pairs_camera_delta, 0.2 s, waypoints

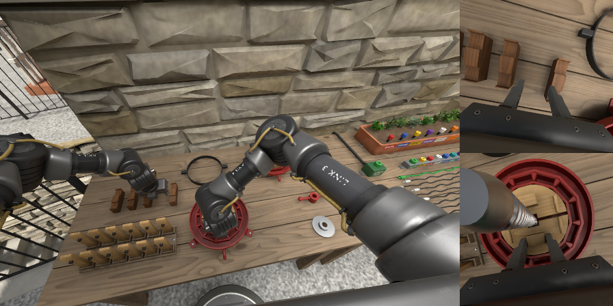R -38 280 683, -6 43 90, 98 -13 12, 38. L -317 185 790, -5 48 88, 98 -13 13, 48. Base. Camera 775, 0 -69 -73

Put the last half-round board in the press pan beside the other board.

R: position x=+0 y=+0 z=+0 rotation rx=+0.0 ry=-0.4 rz=-0.4 grip=+12 | L: position x=+0 y=+0 z=+0 | base forward=+0 left=+0 turn_left=+0.0
